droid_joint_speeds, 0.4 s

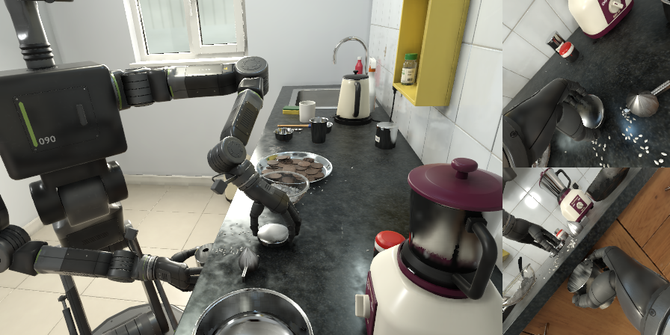R joints 10 1 -57 75 -137 -7 -127, 364 220 854, 3 100 -9, 100 -3 0, 68, tips 15 5 124, 21 88 125, 4 89 125, -12 89 121, -28 89 109. L joints 95 59 -119 111 -138 72 -74, 472 343 933, 1 2 -100, -79 -61 -2, 72, tips 14 -2 124, 22 -89 125, 4 -89 125, -13 -82 121, -28 -84 109. Torso joints 367. Camera 980 -40 1410, -76 50 -42, 57 82 -6

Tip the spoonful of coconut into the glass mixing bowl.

[0.01, 0.01, -0.01, -0.01, 0.00, -0.01, 0.01, 0.45, -0.004, 0.000, 0.000, 0.000, 0.000, 0.000, 0.000, 0.000, 0.000, 0.000, 0.000, 0.000, 0.000, 0.000, 0.000, 0.02, 0.34, 0.00, -0.23, 0.05, -0.11, -0.13, 0.41, 0.000, 0.000, 0.000, 0.000, 0.000, 0.000, 0.000, 0.000, 0.000, 0.000, 0.000, 0.000, 0.000, 0.000, 0.000, 0.003]
